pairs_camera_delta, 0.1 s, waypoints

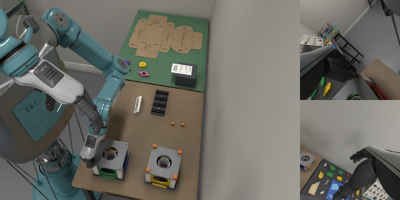R -159 32 498, -3 65 76, 92 31 -23, 96, tips 15 -12 123, 21 106 124, 4 106 125. L -224 231 924, -3 65 76, 30 -72 62, 0, tips 15 -41 125, 21 -53 126, 4 -54 126. Base. Camera 997, 3 -65 -76

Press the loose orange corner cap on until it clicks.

R: position x=+0 y=+0 z=+1 rotation rx=+0.0 ry=+0.0 rz=+0.1 | L: position x=-1 y=+14 z=+17 rotation rx=-0.1 ry=+0.5 rz=+0.2 grip=+1 thumb thumb_x=+1 thumb_y=-8 thumb_z=-3 index index_x=-1 index_y=+5 index_z=-2 middle middle_x=+0 middle_y=+2 middle_z=-1 | base forward=+0 left=+0 turn_left=+0.0
